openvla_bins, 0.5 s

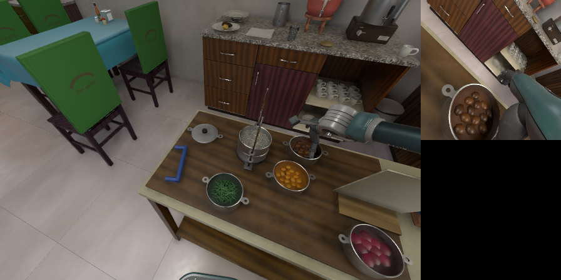R 382 8 668, 14 69 71, 31 -71 63, 96, tips 15 -32 110, 21 126 110, 4 126 111, -12 127 109, -30 122 87. Base. Head 7 49. Camera 602, 0 -66 -75

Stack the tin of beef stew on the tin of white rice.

129 135 137 130 120 121 255 128 128 128 128 128 128 128 128 128 128 128 128 128 128 128 128 128 128 128 128
